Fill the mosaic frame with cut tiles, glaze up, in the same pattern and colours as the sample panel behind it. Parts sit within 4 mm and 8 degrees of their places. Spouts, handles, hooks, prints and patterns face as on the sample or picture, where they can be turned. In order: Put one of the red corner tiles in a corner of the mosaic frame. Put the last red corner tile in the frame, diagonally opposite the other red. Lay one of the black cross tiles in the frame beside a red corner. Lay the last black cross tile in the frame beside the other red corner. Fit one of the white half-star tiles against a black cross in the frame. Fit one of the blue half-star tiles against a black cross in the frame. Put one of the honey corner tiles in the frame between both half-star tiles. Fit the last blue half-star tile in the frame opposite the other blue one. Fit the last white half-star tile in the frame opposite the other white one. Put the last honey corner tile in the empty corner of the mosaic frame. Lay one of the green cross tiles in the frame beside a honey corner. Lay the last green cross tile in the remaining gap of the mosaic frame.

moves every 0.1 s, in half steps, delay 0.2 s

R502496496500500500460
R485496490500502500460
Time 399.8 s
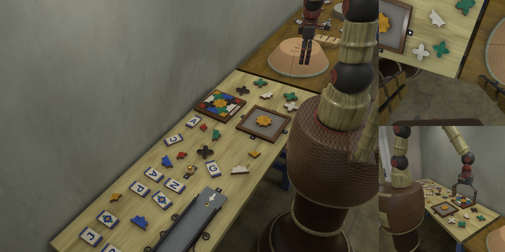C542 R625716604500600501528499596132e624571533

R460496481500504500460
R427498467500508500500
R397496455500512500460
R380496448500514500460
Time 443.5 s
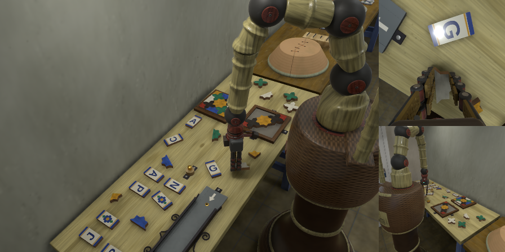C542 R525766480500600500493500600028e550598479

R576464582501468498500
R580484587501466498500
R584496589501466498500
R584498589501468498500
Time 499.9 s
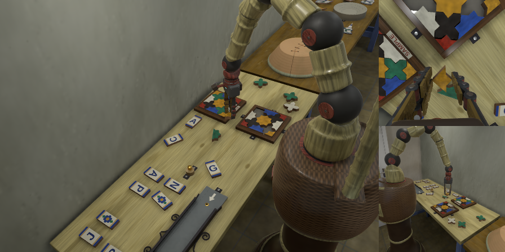C542 R531754554499600499526500403039e558594509

R602498576502508496500
R602506576503508499500
R598516571503508499500
R579532556501506498500
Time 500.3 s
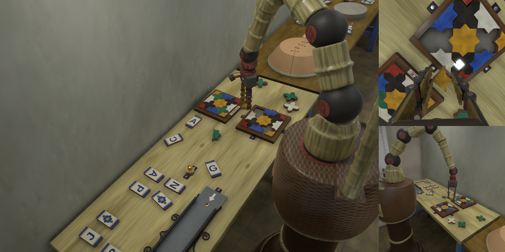C542 R553755570500600499520499402039e571596518

R553538540501504498500
R528534520
R510520507503502499500
hold
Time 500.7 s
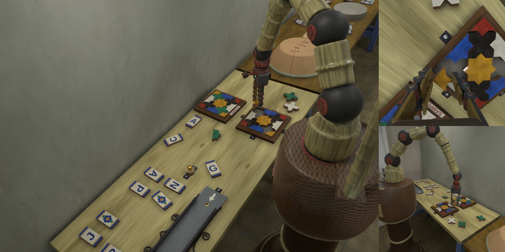C542 R568762581500600499516499401039e581603527

R499500497
hold
hold
hold
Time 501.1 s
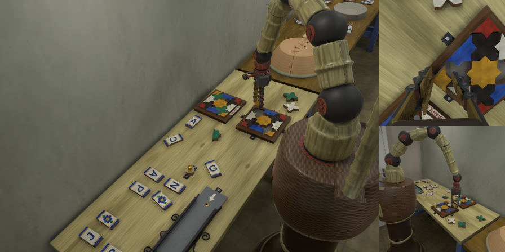C542 R569764581500600500515500401039e581605529

hold
R500496496
R499496493
hold
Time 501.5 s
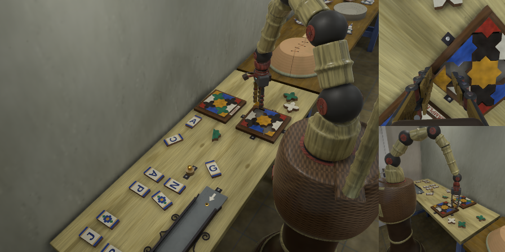C542 R569764582500600500515500401039e581606529

hold
hold
R504506497
R504514497
R502516496
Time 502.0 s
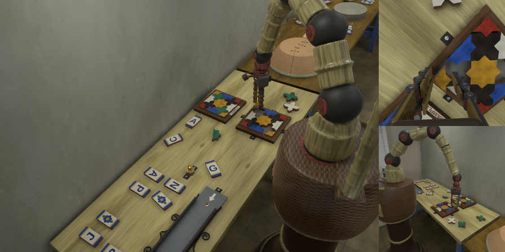C542 R568764581500600500515500401039e581605529

R502512496
R502514496
R501516498
R500512500
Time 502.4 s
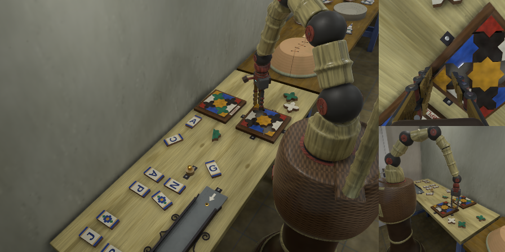C542 R569768581500600500515500401039e581608530

R501506503
R501502503
R501500498
R501498498
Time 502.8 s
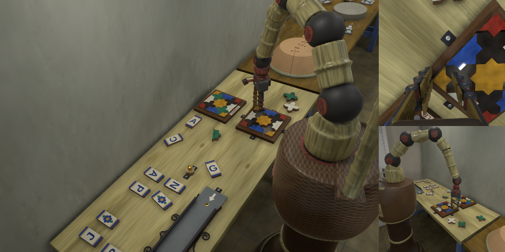C542 R569771582500600500515500401039e580611532

hold
hold
R502498496500500500510
R502498496500500500508
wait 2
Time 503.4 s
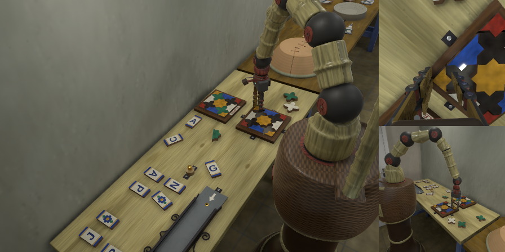C542 R569772582500600500515500401039e580611532

hold
R501496498
R501488498
R501476498
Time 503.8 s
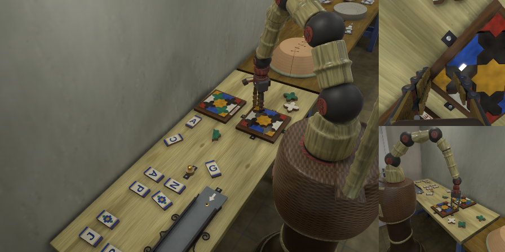C542 R569772582500600500515500401047e580611532

R503458511502496501500
R509444530500490500500
R514444562500486500530
R522460594500482500500
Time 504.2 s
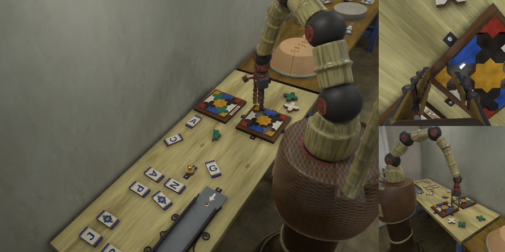C542 R569766583500600500517500401047e581608530

R525480614500478500500
R527492622500478500500
R526496621500480500500
R526496619502480501500
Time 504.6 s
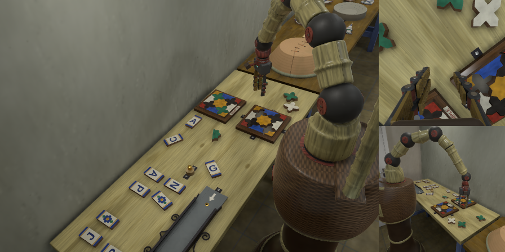C542 R573759604500600500531500405051e585610534

R526498616504478502500
R526508616503478499500
R524520602503480499500
R517534578503484499500
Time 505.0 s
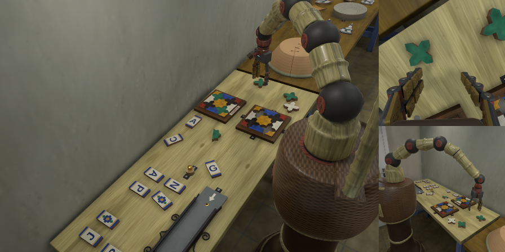C542 R579760630500600499545499411077e589627545

R511534547504490500500
R506526519504494500500
R504512502
hold
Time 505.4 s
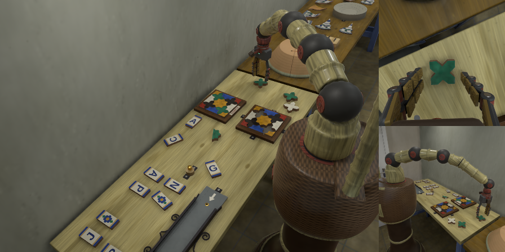C542 R582767646500600499554499416077e591649552

hold
hold
hold
hold
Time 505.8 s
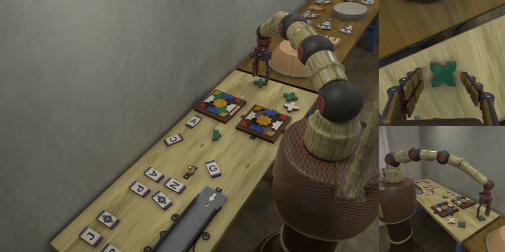C542 R582768646500600500555500416077e591651552

hold
R501494494
hold
hold
hold
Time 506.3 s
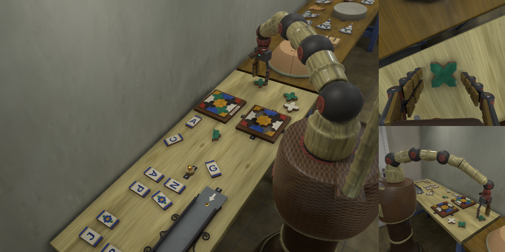C542 R582768646500600500555500416077e591651552

R505506496
R506514494500502500500
R507520492
R505518496
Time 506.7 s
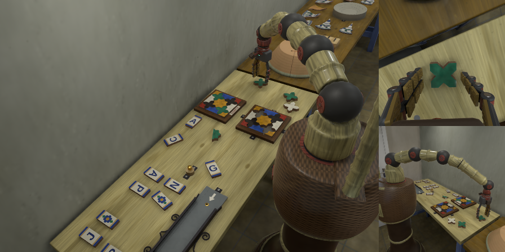C542 R583769646500600500555500416077e591651552

R503512495
R500504496500500500477
hold
hold
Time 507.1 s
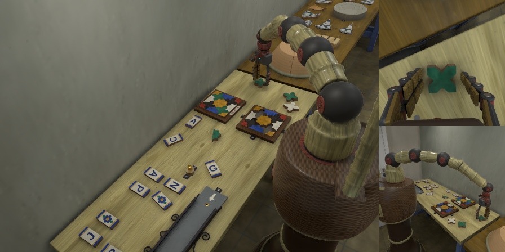C542 R583774645500600500554500416077e591655552

R502496496
hold
hold
hold
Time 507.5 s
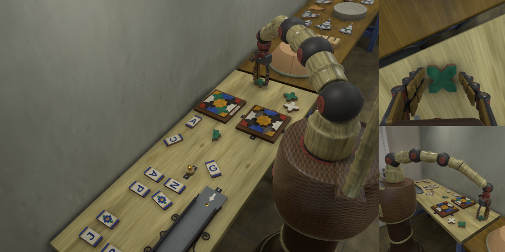C542 R583774645500600500554500416066e591655552

hold
hold
R502494496502500501494
R502492496
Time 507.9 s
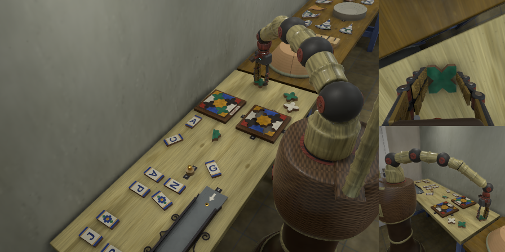C542 R583774645500600500554499416058e591655552

R502480496
R499466493500498500500
R498444483500488500500
R495430468500476500500
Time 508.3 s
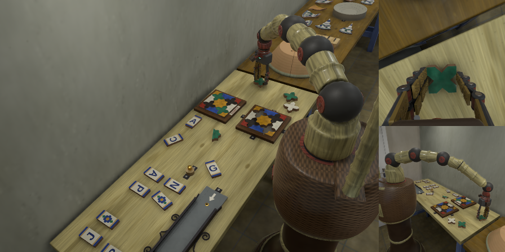C542 R583772645500600501554500416058e592654552

R490432438499466502500
R483448409497460501500
R479468391498456499500
R479482384498452499500
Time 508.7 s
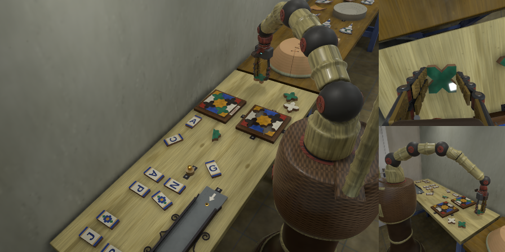C542 R581760636500600501570501428058e591636548

R477494378497452501500
R477496378497452501500
R477496378497452501500
R477496378498452499500
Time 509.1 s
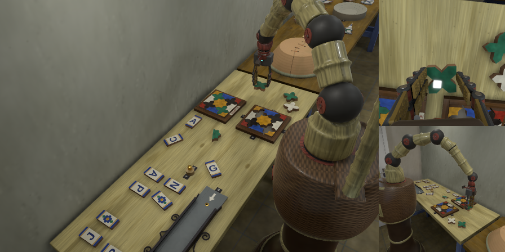C542 R576757612500600501590501456058e588615538

R479502379498452499500
R478510381497452501500
R483522402497458501500
R488534430497466501500
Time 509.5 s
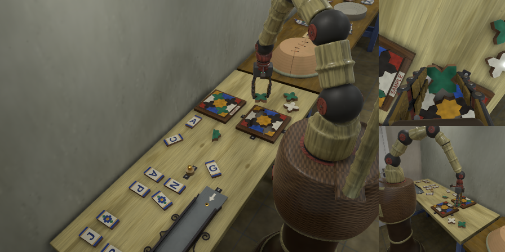C542 R571758586500600501600500491058e584604528

R494532460498478499500
R498522483500488500500
R501508494500494500500
R502500496
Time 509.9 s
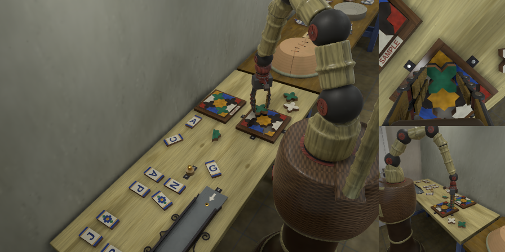C542 R568765573501600500599499513058e581603525

hold
hold
R499498497
R499502497
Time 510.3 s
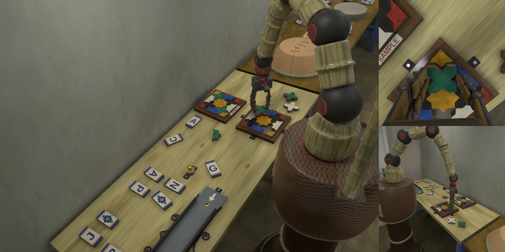C542 R568766573500600500599500515058e580604526

R501506498
R503508499
hold
hold
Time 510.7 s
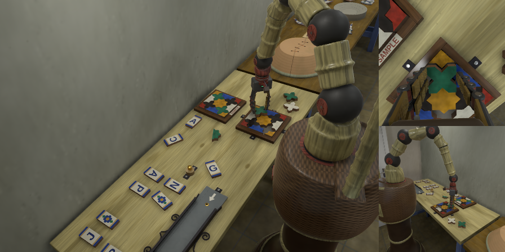C542 R568767573501600500599500515058e580605526

R500496496
hold
hold
hold
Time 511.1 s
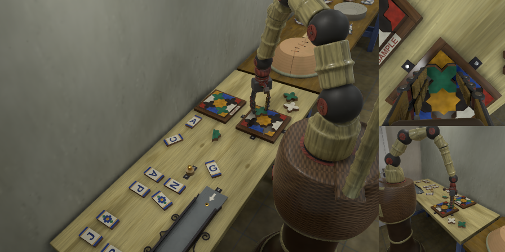C542 R568768573500600500599500515058e580606527

R503496499
hold
hold
hold
R501504498
